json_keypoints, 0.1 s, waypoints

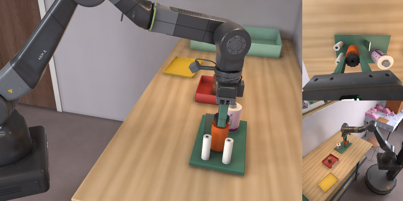R 663 -223 903, 0 0 -100, 48 88 0, 41. Base. Camera 253 -861 1372, 26 83 -49, 95 -30 0
{"arm": {"points": [663.3, -222.6, 1022.7, 648.6, -249.4, 902.7, 677.6, -195.9, 902.7]}, "base": [0.0, 0.0, 0.000]}

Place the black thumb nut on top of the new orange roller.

{"arm": {"points": [663.0, -222.0, 1022.9, 644.5, -239.9, 902.9, 681.0, -203.9, 902.9]}, "base": [0.1, 0.7, 0.001]}
